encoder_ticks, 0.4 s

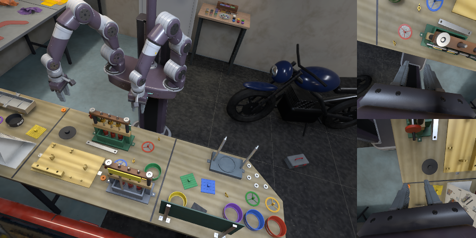R joints 30 5 30 107 0 38 54, 341 -366 250, 0 1 -100, 99 11 0, 40. L joints -30 -4 32 121 2 32 -146, 288 41 251, -1 0 -100, 9 -100 0, 39. Torso joints 719. Base. Camera 1014 337 1132, -64 -6 -77, -25 96 13
2393,2100,2391,3269,2045,2479,2658,40,1706,1997,2410,3421,2068,2410,383,39,719,0,0,2048

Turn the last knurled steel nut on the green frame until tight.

2391,2104,2396,3269,2041,2470,2663,40,1707,1941,2449,3536,2062,2312,509,39,723,0,0,2048
